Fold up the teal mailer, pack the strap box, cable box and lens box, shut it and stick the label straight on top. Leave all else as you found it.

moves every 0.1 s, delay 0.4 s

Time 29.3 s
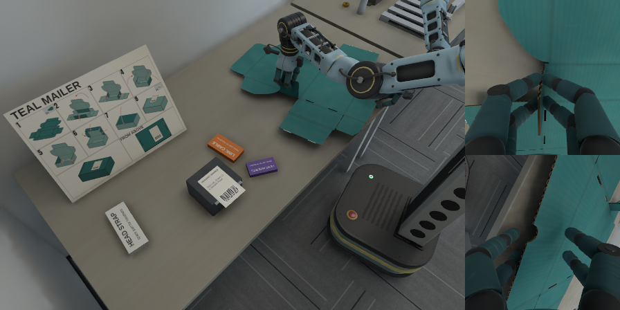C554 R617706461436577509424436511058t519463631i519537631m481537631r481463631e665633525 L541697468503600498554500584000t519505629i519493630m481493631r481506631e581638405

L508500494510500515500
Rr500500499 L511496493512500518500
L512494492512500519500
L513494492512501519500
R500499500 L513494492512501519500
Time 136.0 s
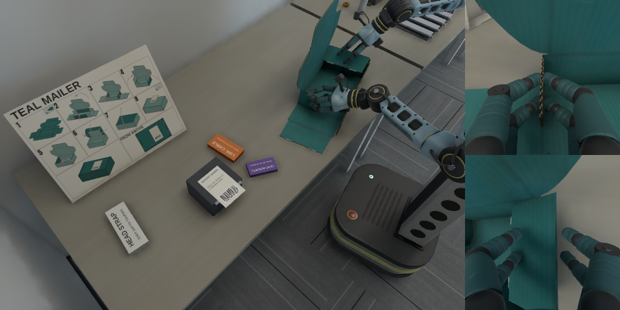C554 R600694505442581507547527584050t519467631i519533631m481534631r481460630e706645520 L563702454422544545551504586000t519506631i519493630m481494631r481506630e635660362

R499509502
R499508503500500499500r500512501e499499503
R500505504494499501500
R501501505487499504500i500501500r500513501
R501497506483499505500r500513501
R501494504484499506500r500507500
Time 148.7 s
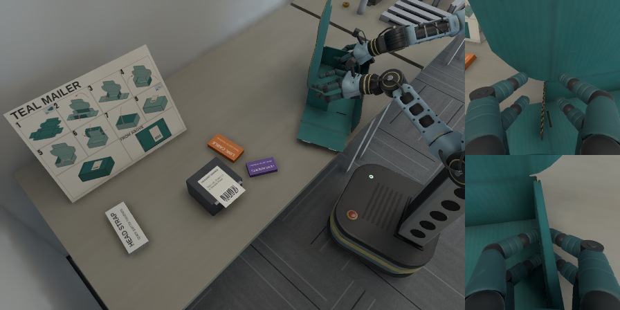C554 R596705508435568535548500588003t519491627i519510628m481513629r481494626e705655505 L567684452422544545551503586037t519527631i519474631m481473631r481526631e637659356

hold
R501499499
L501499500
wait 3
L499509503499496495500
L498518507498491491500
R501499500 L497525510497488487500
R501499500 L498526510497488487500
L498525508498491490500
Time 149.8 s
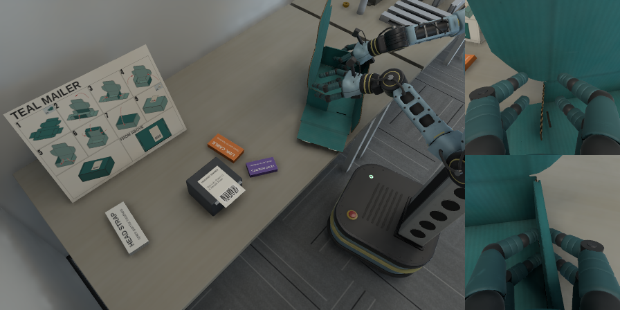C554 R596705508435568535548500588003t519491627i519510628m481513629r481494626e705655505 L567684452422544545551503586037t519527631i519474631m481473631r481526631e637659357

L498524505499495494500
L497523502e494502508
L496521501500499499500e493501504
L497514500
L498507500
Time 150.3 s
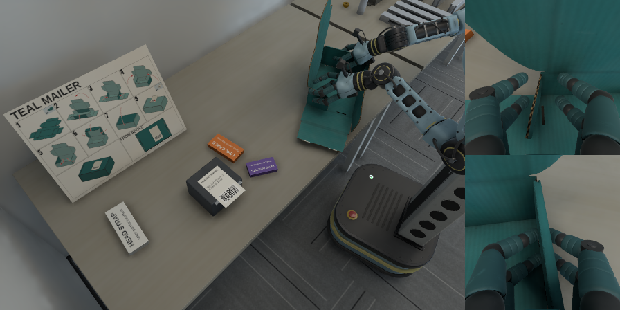C554 R596705508435568535548500588003t519491627i519510628m481513629r481494626e705655505 L565695456424558531538499593037t519527631i519474631m481473631r481526631e639661370

hold
hold
hold
R503499496499499501500 L497500500500502500500
R505498494 L495500501500505500500
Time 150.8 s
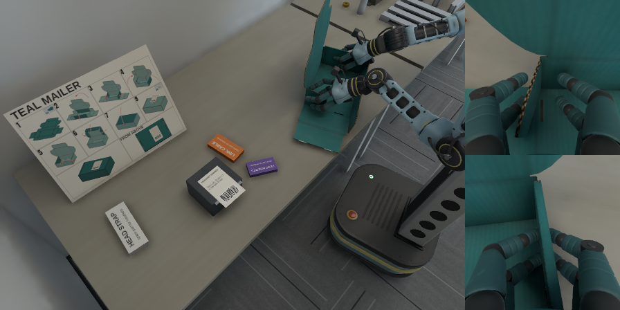C554 R596705508437568537549499587003t519491627i519510628m481513629r481494626e705655505 L564702457425559530537499593037t518526631i519474631m481473631r481526631e637662371

R506498492498500501500 L493500501500506500500
R507498491498500502500 L492499501500507500500
R507498490498500502500 L492499501500507500500
R507499490499499502500 L491500502500507500500
R508499490499498502500i500472483m500470481e508498502 L491500502500507500500
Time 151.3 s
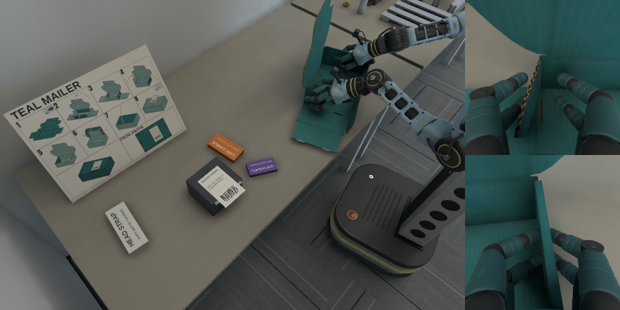C554 R597705507438568538551499586003t519491627i519511628m481513629r481494626e705655503 L563702457426559534541499591036t518526631i519474631m481473631r481526631e636662369

R508498490498498502500i500471482e509497503 L491500502499507500500t500501501
R508498490498497503500e510496503 L491500502499507500500
R507498490498497503500i500470480e511496503 L491500502499506500500
R506498492m500469480 L492500502500504500500
Lt501499500
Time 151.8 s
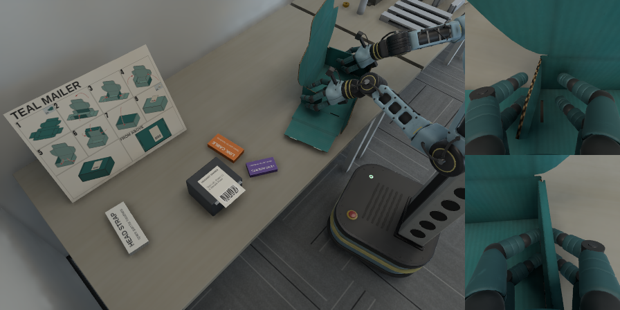C554 R600705504441569543557498582003t519493626i519512629m481513629r481494626e705657500 L561702458431558542551499586037t518527631i519474631m481473631r481526631e631662366

hold
R503498496t500509495 Lt501498500
hold
Lt501497501
Ri500468480 L501494498498498499500
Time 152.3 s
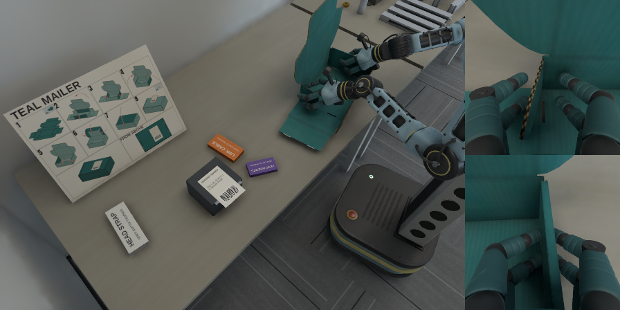C554 R601705503444569546561497579003t519494626i519513629m481514629r481495626e705658498 L559702459434558547557499582039t519529631i519474631m481473631r481526631e627661364

L508481494497498499500
Ri500468479 L514466489496498499500t500497500
L518452484t500497500e507496486
Ri500469480m500471482r500522486 L516453482497502497500e499496482
Ri500471482 L508466482494507494500t500499499e485495482
Ri500473482 L501481483491512491500t500501499
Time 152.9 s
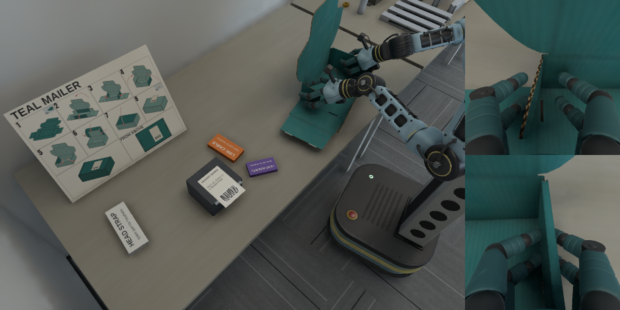C554 R601705502442569544559499581003t519493626i519512629m481512629r481493627e706657498 L561696457434560545556500583036t519526632i519474631m481473631r481526631e628661362

L496490483489516489500
L494494483489517488500
L493495482489518488500t500501500
L493496481489518488500i500501500m500501500r500499500
L493496481488518488500
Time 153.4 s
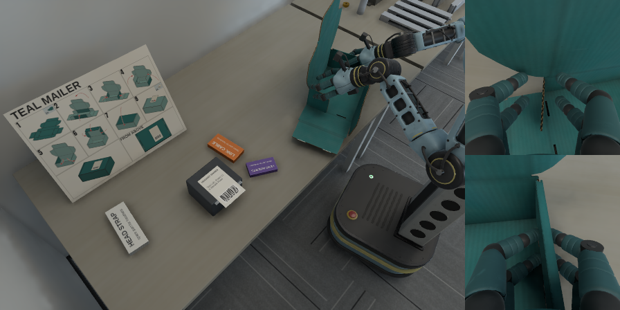C554 R601705502439568540555500583003t519491627i519510628m481512629r481493626e708656500 L564684450445570545565502576036t519525631i519473631m481473631r481526631e622659355

L493496481488517488500
L492496482488517488500
L493496482489518488500
L495497482489518489500
L502499482492519492500i500499500m500499500r500501500
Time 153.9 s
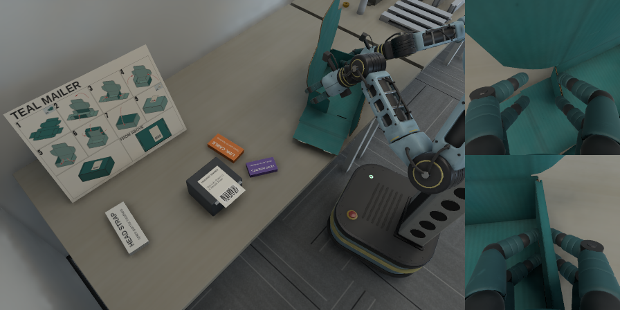C554 R601705502439568540555500583003t519491627i519510628m481512629r481493626e708656500 L561683442470585543582501557036t519526631i519474631m481474631r481526631e607654350

L513503482496521498500
L522506482499522502500t500502500i500498500m500498500r500502500
L528508482501523504500
L529509482502523504500t500502500i500498500m500498500r500502500
L528509482502523504500
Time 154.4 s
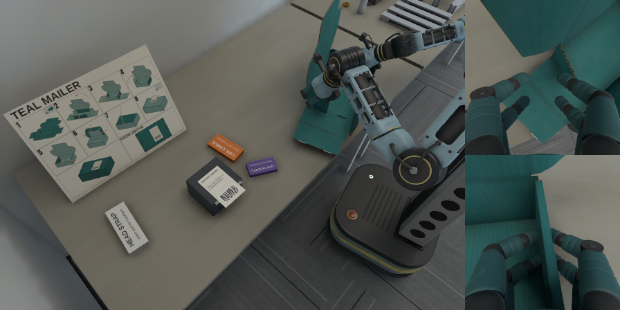C554 R601705502439568540555500583003t519491627i519510628m481512629r481493626e708656500 L561683434492593536594496533036t519526631i519474631m481474631r481526631e598649347

L528509483502523504500t500502500i500498500m500498500r500502500
L528508483503523505500i500498500r500502500
L529508483503523504500t500502500i500497500m500498500r500503500
L529509482502523504500i500498500m500498500r500502500e503474475
L529509483502523504500t500502500i500498500m500497500r500502500e500473478
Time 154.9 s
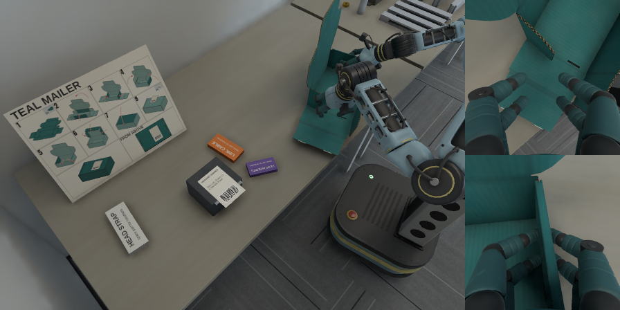C554 R601705502439568540555500583003t519491627i519510628m481512629r481493626e708656500 L573687426499592540600502499041t519528631i519472631m481472631r481528631e603642334

L528509483502523505500m500498500r500502500
L526511484502521504500t500502500i500498500m500498500r500502500
L522516486502517503500
L516524491501512502500
L509532495
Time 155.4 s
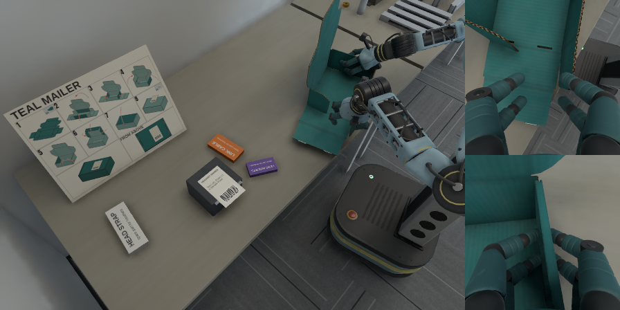C554 R601705502439568540555500583003t519491627i519510628m481512629r481493626e708656500 L585691419506590542593510465046t519531631i519469631m481469631r481531631e604631324

L504530498
L502519499500501500500
hold
hold
L501500500
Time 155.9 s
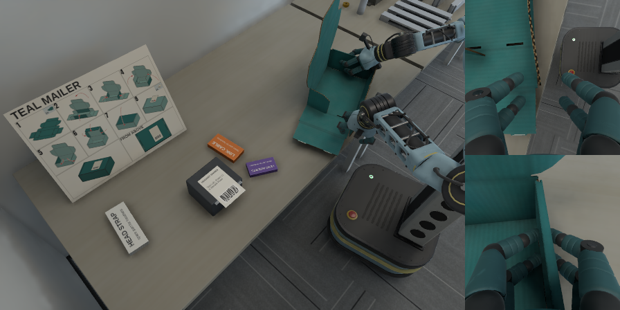C554 R601705502439568540555500583003t519491627i519510628m481512629r481493626e708656500 L591701415511590542586514450048t519532631i519468631m481468631r481532631e606630322

hold
hold
hold
L501499501
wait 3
R501500501500502500500
R501500501501504499500 L502499500
R502500502501505499500 L503499500
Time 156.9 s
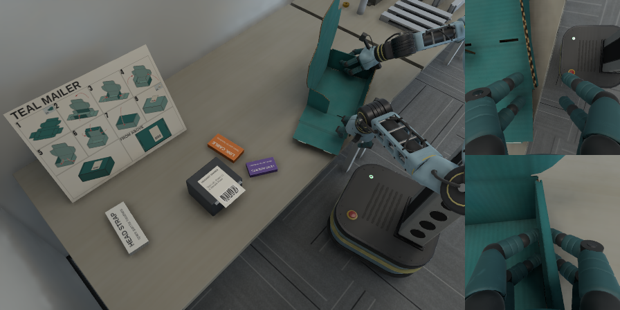C554 R601705502439568540555500583003t519491627i519510628m481512629r481493626e708656500 L591703415511590542585513450048t519532631i519468631m481468631r481532631e607631322

R502500502501505499500 L504499500
R502500502501505499500 L504499500
R501500502501506498500 L504499500500500499500
R501500502501506498500 L504499499
R501500502501506499500 L504499499
R501500502501504499500
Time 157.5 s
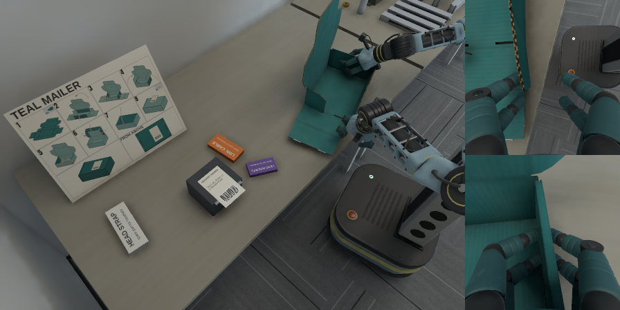C554 R602705503442568545560498580003t519491627i519510628m481512629r481493626e706657498 L592703415511590542585513450049t519532631i519468631m481468631r481532631e607631322

Li500502500
Li500503500
hold
Li500504500
hold
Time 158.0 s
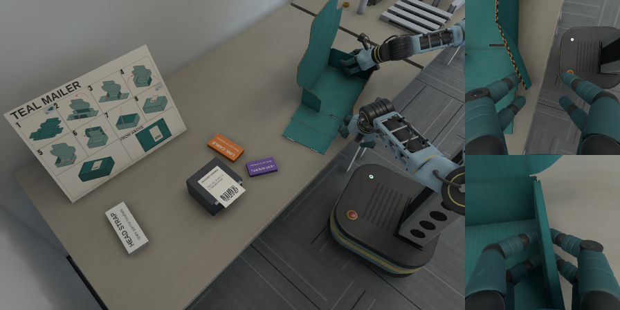C554 R602705503447569549564495576003t519491627i519510628m481512629r481493626e705658496 L593703415512590542586513450051t519532631i519466631m481468631r481532631e607630322

hold
Li500504499
R501500501 Li500504499
R501500502 Li500504499
hold
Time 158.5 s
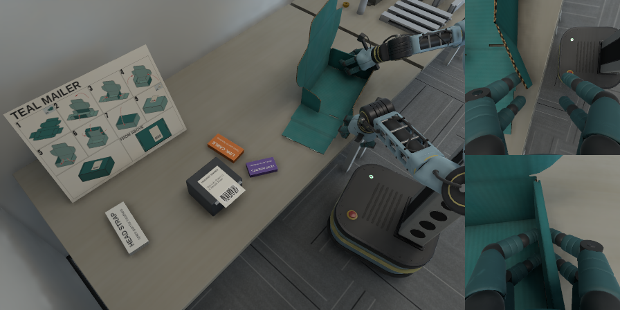C554 R602705504447569549564495576003t519491627i519510628m481512629r481493626e705658496 L593703415512590542586513450050t519532631i519466631m481468631r481532631e607630322

hold
Li500503500
hold
hold
L500491496
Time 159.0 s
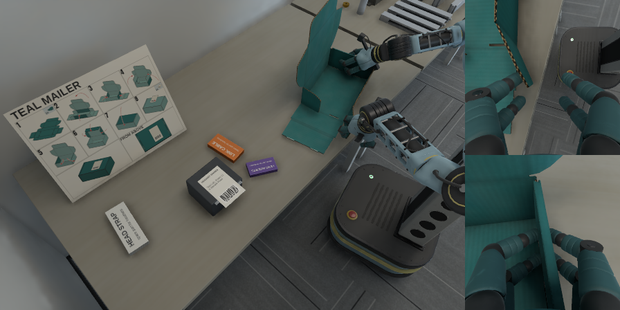C554 R602705504447569549564495576003t519491627i519510628m481512629r481493626e705658496 L593703415512590542586513450048t519532631i519468631m481468631r481532631e607630322

L499484493
L498478490
L499478490500499500500
L504485494500498500500i500501500
L510494498500497500500i500498500
L510506503
Ri500474483m500471480r500522485 L507514507500498500500
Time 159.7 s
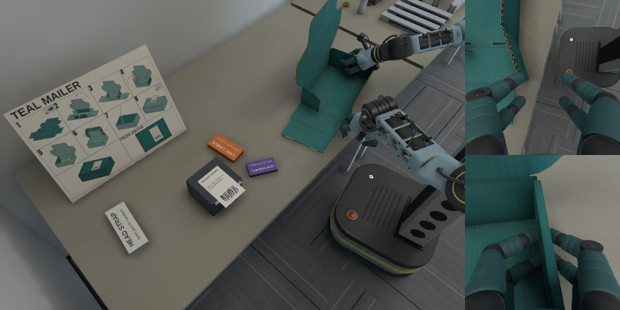C554 R602705504447569550565495576003t519491627i519510628m481512629r481493626e704658496 L592697412511590542586513450046t519532631i519470631m481468631r481532631e605623319

L504519510
L503520510
L503514507
hold
hold
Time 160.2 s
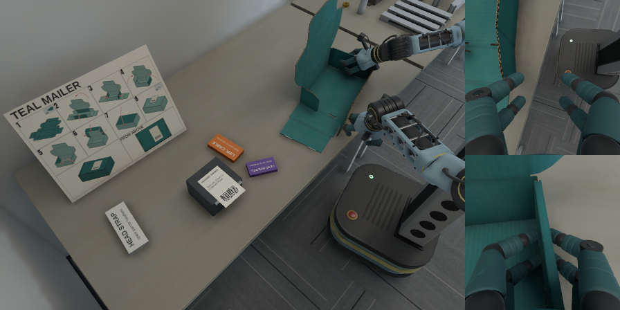C554 R602705504448569550565495576003t519491627i519510628m481512629r481493626e704659496 L595699414510590543587512453048t519532631i519468631m481468631r481532631e607626320

hold
L488505505500501500500
L476509511500502500500
L468507518
L468500524
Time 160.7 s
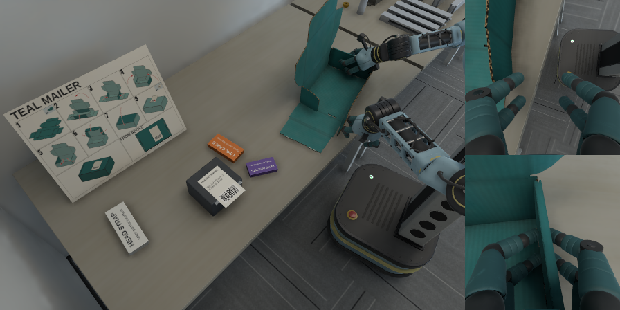C554 R602705504448569550565495576003t519491627i519510628m481512629r481493626e704659496 L596703415510590543587512453048t519532631i519468631m481468631r481532631e609630321

L473496530i500499500
Rt499511495 L481496535
L491496539
R502499499500499501500 L500497540
L511497539i500497500
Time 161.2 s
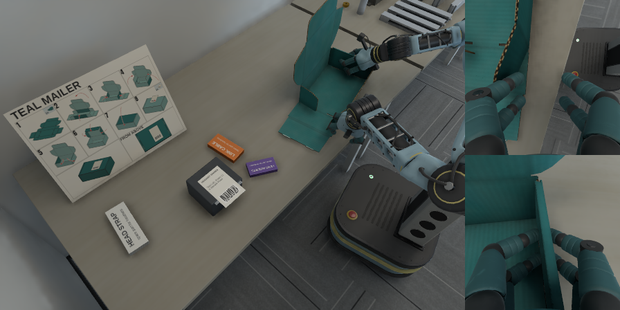C554 R602705504448569550566495575003t519491627i519510628m481512629r481493626e704659495 L584705423511590543587512451047t519532631i519469631m481468631r481532631e604639330

L518498535i500499500m500501500r500499500
L519499527t500496500i500507499m500507499r500493499
L517499518t500490499i500517497m500516497r500484497
L514499512t500484496i500525493m500524493r500476493
L513500509t500485496m500520494r500480494
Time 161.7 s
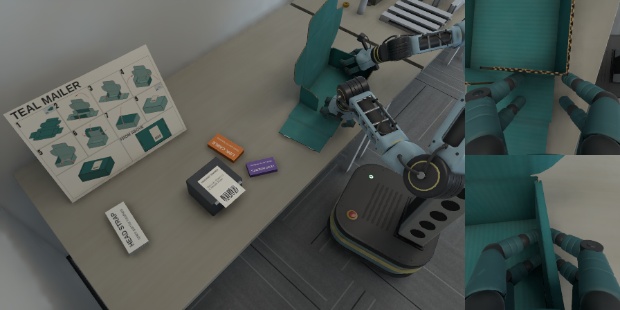C554 R602705504448569550566495575003t518491627i519510628m481512629r481493626e704659495 L584704440511590542587512451048t519532631i519468631m481468631r481532631e602649344

L512500508t500484495i500518494m500518493r500481493
L511500507t500488498i500511498m500511497r500485496
L510500505i500505500m500506499r500490497
L510499505t500498501i500499502m500501501r500496500
Lt500501501i500496503m500498502r500500501
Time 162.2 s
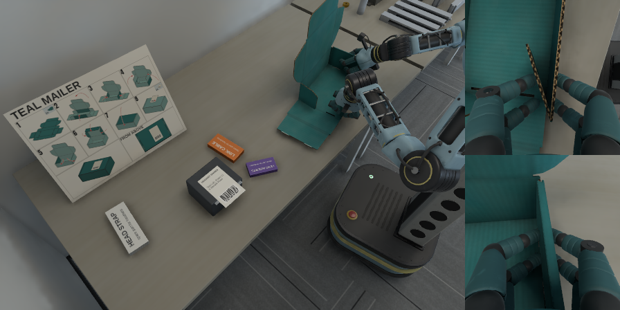C554 R602705504448569551566495575003t518492626i519511629m481512629r481493626e704659495 L590704446511590542587512451008t519516627i519491625m481493625r481511626e604653349

L505499503t500503502i500494503m500496502r500503502
R500499498 Lt500504502i500494503m500495502r500504502
Lt500501502i500497502m500497502r500502502
Lm500496502
Lt500499500i500501500m500496502r500500501
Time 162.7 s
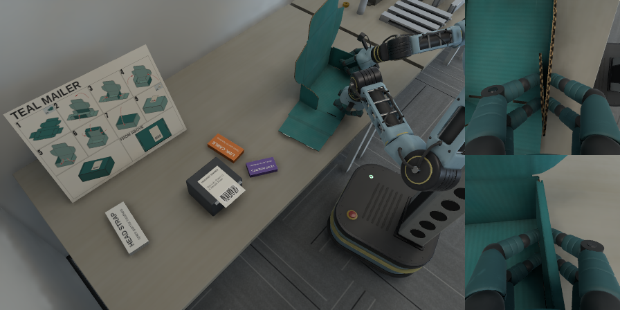C554 R602705504447569550565495575003t518491627i519511629m481512629r481493626e705659496 L593704447511590543587512452010t519515629i519489629m481492627r481512628e606654350

Lm500498501
L496498498i500501500m500501500
L492497497t500501500i500499500m500502499
L488495495t500503500i500497500m500499499r500503499
L487494494t500501500i500499500m500500499r500500499
L486492491t500501500i500498500m500498500r500502500
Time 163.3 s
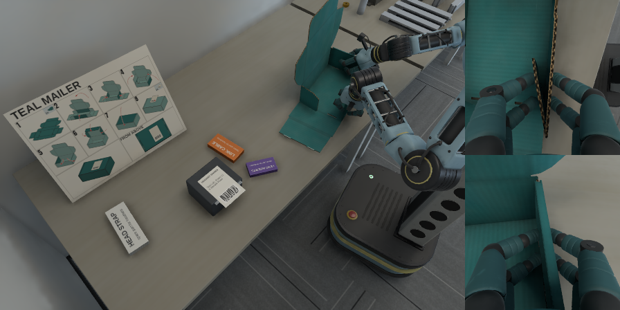C554 R602705504447569550565495575003t518491627i519510628m481512629r481493626e704659495 L593704447511590543587512452016t519516631i519485631m481486630r481515631e606653349

Rt501510496i500473482r500523485 L486490488t500504500i500495500m500495501r500504500
L486488486t500514499i500484499m500484501r500516500
L487486486t500515499i500483499m500484502r500518500
L490476488t500512499i500490500m500487502r500512500
L493466490t500505500i500497500m500493501r500504500
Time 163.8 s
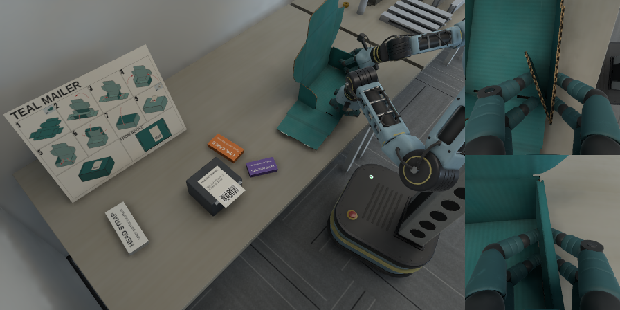C554 R602705504448569551566495575003t518491627i519511629m481512629r481493626e704659495 L588702445511590543587512451024t519521631i519481631m481486629r481518631e603651347

L494461492500499499500t500498500m500496500
L493465493499496497500t500496500i500505499m500502499r500495499
L490479492498491492500t500492499i500511498m500509498r500489498
L486494491498487488500t500498500i500499500m500497500r500501500
L483504490497484486500t500500501m500495501r500504501
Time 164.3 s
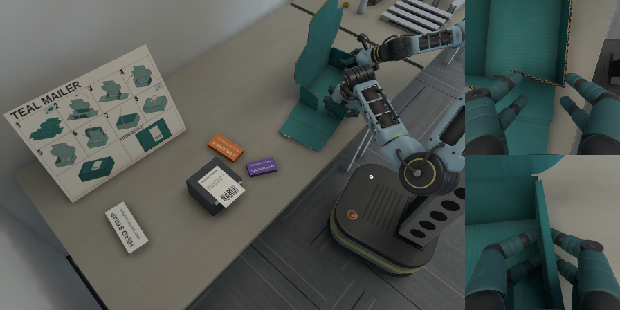C554 R602705504448569550566495575003t519491627i519510628m481512629r481493626e704659495 L583692439511590543587513452055t519538631i519467631m481470631r481534631e599647343

L482507489497483485500t500502501m500493501
L483508489497482485500
L483508489497482485500t500501500i500498500m500498500r500502500
L483509489496482485500
L483509489496482485500t500501500m500499500
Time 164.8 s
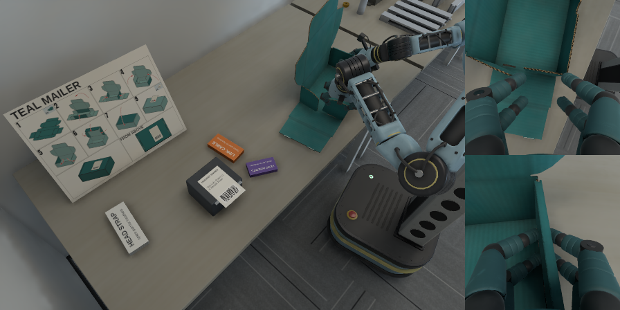C554 R602705504447569550565495576003t519491627i519510628m481512629r481493626e704659496 L577686436517589542594498466048t519533631i519469631m481469631r481531631e598646343

L482508489496482486500i500499500m500499500r500501500
L483508489497482486500t500501500i500499500r500501500
L483508489497482486500m500499500
L483509489497482485500t500501500i500499500m500499500r500501500
L483509489497482485500
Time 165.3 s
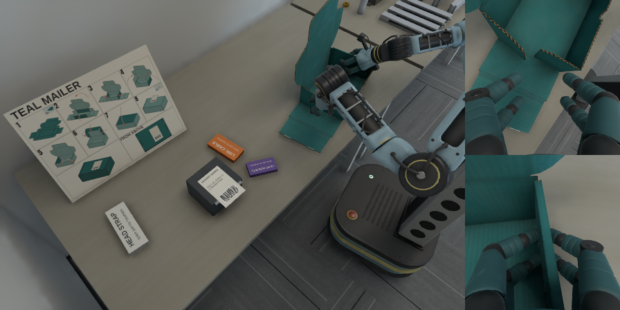C554 R602705504447569550565495576003t519491627i519510628m481512629r481493626e704659496 L570690431526586544596474493052t519534631i519466631m481466631r481534631e598647344

L483509489496482485500t500501500i500498500m500498500r500501500
L483508489496482486500r500501500
L483508489496482486500t500501500
L483508489497482485500r500501500
L483509489497482485500t500501500m500499500r500502500
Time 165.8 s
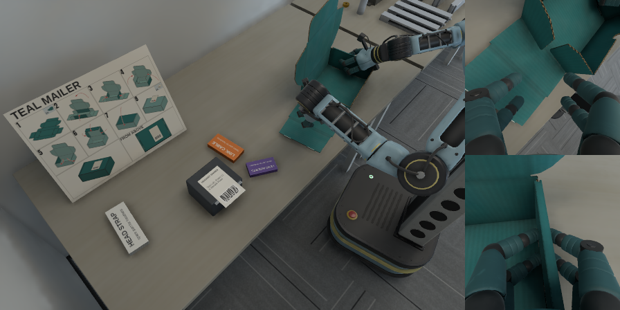C554 R602705504447569550565495576003t519491627i519510628m481512629r481493626e704659496 L562694426533581548586454520053t519535631i519465631m481465631r481535631e598648346

L483508489497482485500
L483508489496482486500t500501500i500499500m500499500
L483508489496482486500
L484508489497483486500
L489506492498487490500
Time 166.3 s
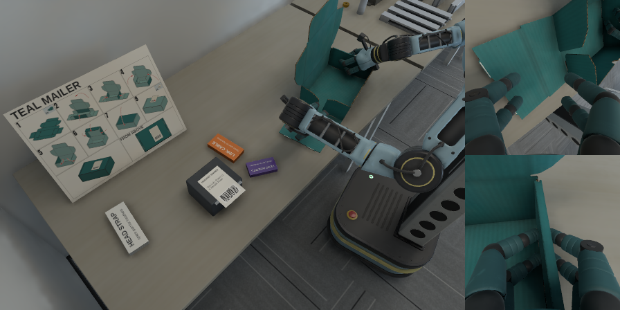C554 R602705504447569550565495576003t519491627i519510628m481512629r481493626e704659496 L554697422537576553565437543056t519536631i519464631m481464631r481536631e596649349

hold
hold
hold
R502499501498500502500 L501501501
R502498502495500503500e507499499 L501503501
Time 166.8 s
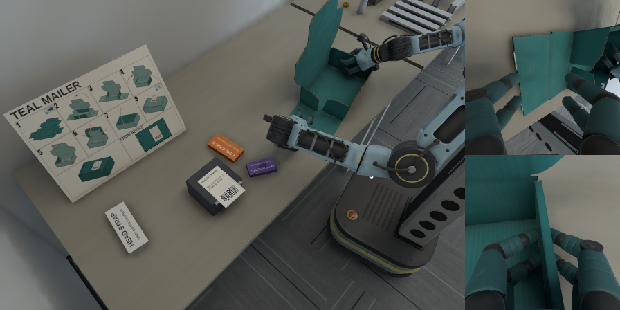C554 R602705504447569550565495576003t519491627i519510628m481512629r481493626e704659496 L547701418539570559539429559057t519537631i519464631m481463631r481537631e594649352

R503497502494499504500 L501505502
R503496502493499505500e512499496 L501505502
R503496502493499505500e512499495 L501505502
R502496503493500505500e511499494 L501505501
R502497502e508499494 L502505501
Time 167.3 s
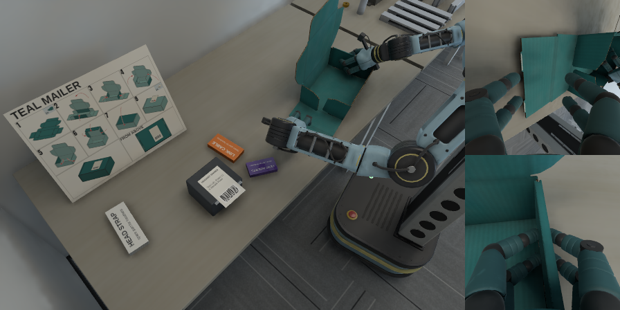C554 R602705504446569548565498576003t519491627i519510628m481512629r481493626e706658496 L547702418538571560538429559057t519537631i519464631m481463631r481537631e594649352

R502498501497500502500e505500493 L502505503
Re503501494 L506503509
R501498500 L511501516
R501498500499500502500 L515500521
L515499521
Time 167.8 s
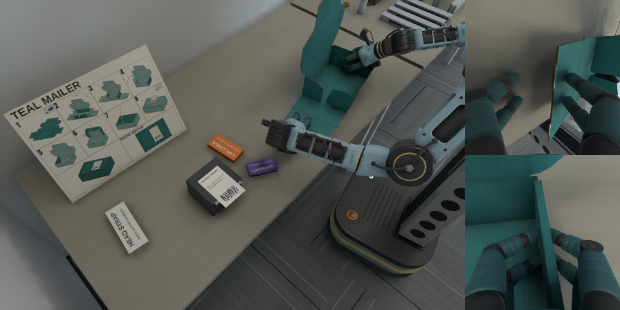C554 R603704505442570542565508576003t519491627i519510628m481512629r481493626e710658493 L547704418538571560538429559057t519537631i519464631m481463631r481537631e594650353

R501501500501500500500 L514498514
R500502498504500497500 L512495505
R499503497506501496500 L510491499
R499502496507501496500 L509485498
R499503496507501496500 L509477502
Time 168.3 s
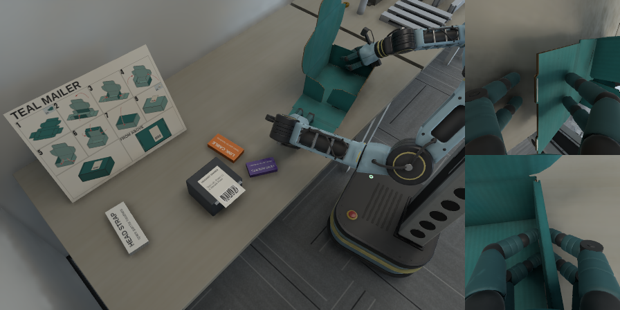C554 R603703505441569541564510576003t519491627i519510628m481512629r481493626e711658492 L552705425538571559539429559057t519537631i519463631m481463631r481537631e596652355

R500503497506501496500 L509469508
R500502498505501497500 L510463513
L513461518
R500499500502500499500 L517459524
L521460530
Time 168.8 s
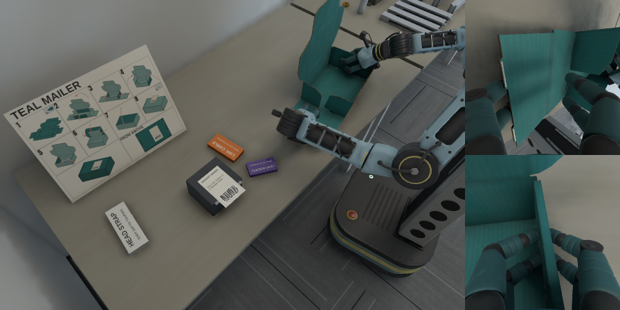C554 R602705504445569548565499576003t519491627i519510628m481512629r481493626e707660489 L555699426538571560539430560057t519537631i519463631m481463631r481537631e598651351

L524464536i500500501
R501500499501501499500 L526470540m500502500
L528477543i500501501
L529483544
L530490545
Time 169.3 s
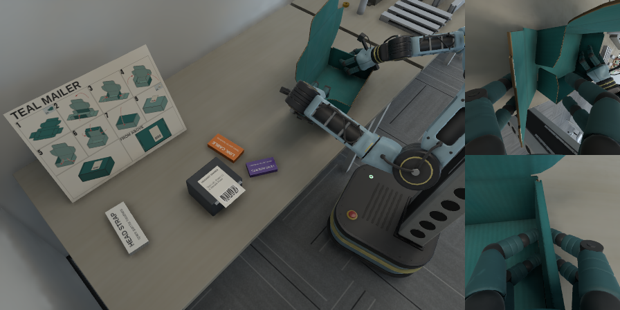C554 R602705504447568550565495576003t519491627i519510628m481512629r481493626e706660488 L562682436538571559539430560058t519537631i519462631m481462631r481537631e597651353

L529495543m500502500
R501499500501500500500 L520499530
L511500515i500502499
hold
R500499498501500499500 Li500504499
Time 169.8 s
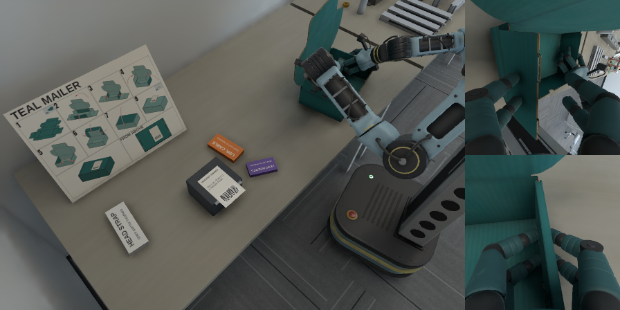C554 R602705504448569551566494575003t519491627i519510628m481512629r481493626e706660488 L573675454538571559539430560059t519537631i519462632m481462631r481537631e596655363

hold
Li500503500m500503501
Rt500511495m500472482 Li500503500
hold
Li500501500
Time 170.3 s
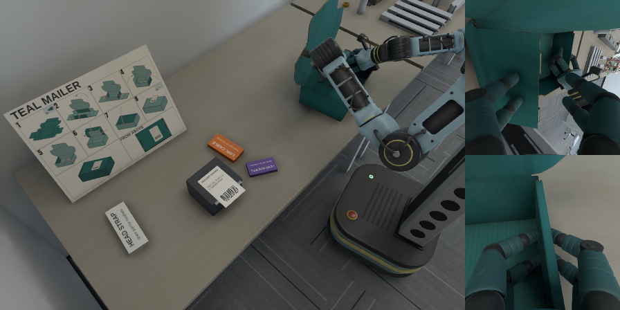C554 R602705504448569551566493575003t519491627i519510628m481512629r481493626e705660488 L577674460538571559539430560058t519537631i519462631m481462631r481537631e597655366

Li500499500
L495499489i500498500
R501500499 L484497471500501500500m500504499
L473499456501501501500t500499500i500500501r500499500e500493475
R501501499 L466504448502499501500i500501500
